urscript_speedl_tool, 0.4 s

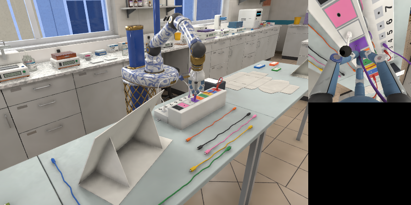R 216 438 1048, 3 98 20, 22 -20 95, 3, tips 0 -11 146, 8 4 146, -7 5 147. Base. Camera 593, -2 42 91, 100 4 0

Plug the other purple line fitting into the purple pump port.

speedl(in_tool([0.005, -0.006, 0.017, 0.01, -0.03, -0.01]), a=5)
rq_move(252)
set_thumb([0.000, -0.014, 0.010])
set_index([-0.002, 0.005, 0.004])
set_middle([-0.002, 0.002, 0.001])
set_base([0.000, 0.000, 0.000])
